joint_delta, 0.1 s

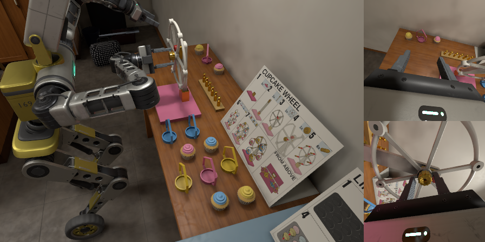R joints 102 16 -99 123 9 -106 -20, 488 -12 254, 100 -2 1, 0 51 86, 46. L joints 146 60 -117 122 -106 72 64, 484 255 301, 81 8 -58, 5 -100 -7, 70. Torso joints 235. Base. Camera 274 -897 768, 21 69 -70, 96 -29 0

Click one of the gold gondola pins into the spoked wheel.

R500500500500500500500483
